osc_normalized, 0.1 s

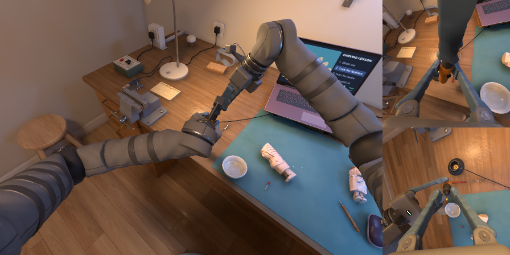R 564 -54 220, 0 42 -91, 76 -59 -27, 25. L 564 -25 154, 79 -16 -59, -44 -82 -37, 31. Camera 97 6 663, 64 5 -76, 8 -100 0

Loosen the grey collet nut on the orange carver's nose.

[0.000, 0.000, 0.000, 0.000, 0.000, 0.000, 0.59, 0.000, 0.000, 0.000, 0.000, 0.000, 0.000, 0.99]
